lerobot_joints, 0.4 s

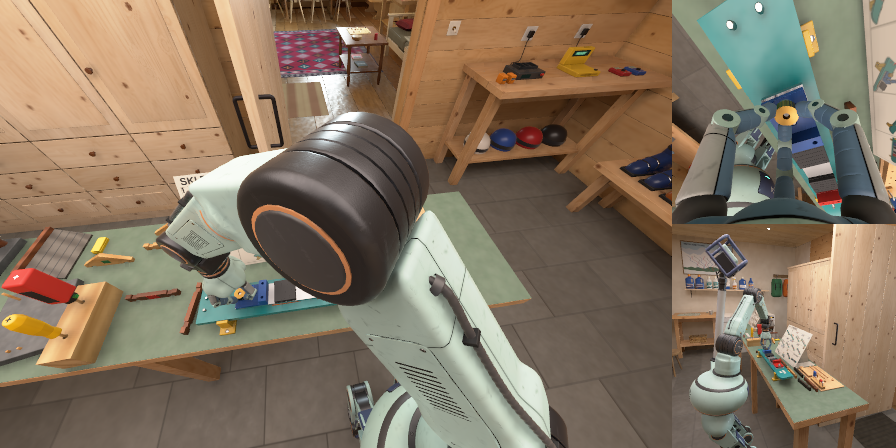R joints -52 32 97 -8 47 111, 311 407 97, 0 -1 -100, 60 -80 1, 21, tips 0 -17 146, 19 12 146, -13 9 147. Torso joints 283. Base. Head -9 52. Camera 47 199 678, 61 -9 -78, -15 -99 0
{"j1.pos": -51.7, "j2.pos": 31.8, "j3.pos": 97.1, "j4.pos": -8.3, "j5.pos": 47.4, "j6.pos": 110.6, "grip.pos": 15, "thumb_x.pos": 0.0, "thumb_y.pos": -17.1, "thumb_z.pos": 146.0, "index_x.pos": 18.6, "index_y.pos": 12.0, "index_z.pos": 146.2, "middle_x.pos": -13.1, "middle_y.pos": 8.9, "middle_z.pos": 146.7, "t1.pos": 283.4, "forward.pos": 0.0, "left.pos": 0.0, "turn_left.pos": 0.0, "pan.pos": -8.6, "tilt.pos": 51.6}

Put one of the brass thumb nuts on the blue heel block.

{"j1.pos": -52.0, "j2.pos": 31.9, "j3.pos": 96.9, "j4.pos": -8.6, "j5.pos": 47.3, "j6.pos": 163.1, "grip.pos": 4, "thumb_x.pos": 0.0, "thumb_y.pos": -10.5, "thumb_z.pos": 143.2, "index_x.pos": 7.9, "index_y.pos": 4.4, "index_z.pos": 141.2, "middle_x.pos": -6.9, "middle_y.pos": 4.7, "middle_z.pos": 143.7, "t1.pos": 283.4, "forward.pos": 0.0, "left.pos": 0.1, "turn_left.pos": 0.0, "pan.pos": -8.6, "tilt.pos": 51.6}
